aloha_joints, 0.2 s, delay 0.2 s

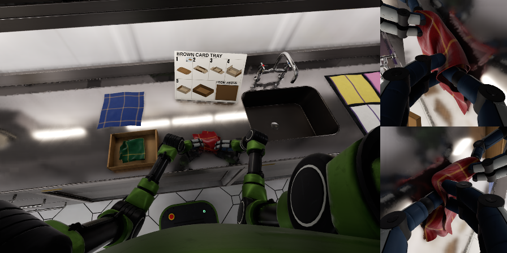R joints 25 -6 87 18 -83 -97, 433 -216 35, 29 80 -53, 19 50 85, 0, tips 0 -7 146, 12 6 149, -12 7 148. L joints -32 2 80 8 -68 -49, 458 -121 42, 23 -80 -56, -5 56 -82, 0, tips 0 6 147, 12 -6 149, -12 -7 147. Torso joints 840. Base. Camera 98 -11 928, 48 -7 -88, -15 -99 0
[-0.552, 0.038, 1.400, 0.148, -1.182, -0.854, 0.00, 0.000, 0.006, 0.147, 0.012, -0.006, 0.149, -0.012, -0.007, 0.147, 0.429, -0.108, 1.520, 0.316, -1.442, -1.692, 0.00, 0.000, -0.007, 0.146, 0.012, 0.006, 0.149, -0.012, 0.007, 0.148, 0.840, 0.000, 0.000, 0.000]

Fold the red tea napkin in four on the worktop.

[-0.554, 0.037, 1.400, 0.145, -1.181, -0.845, 0.14, 0.000, 0.019, 0.145, 0.012, -0.018, 0.147, -0.012, -0.018, 0.147, 0.430, -0.108, 1.520, 0.316, -1.443, -1.692, 0.00, 0.000, 0.003, 0.142, 0.012, -0.004, 0.144, -0.012, -0.002, 0.143, 0.840, 0.000, 0.000, 0.000]
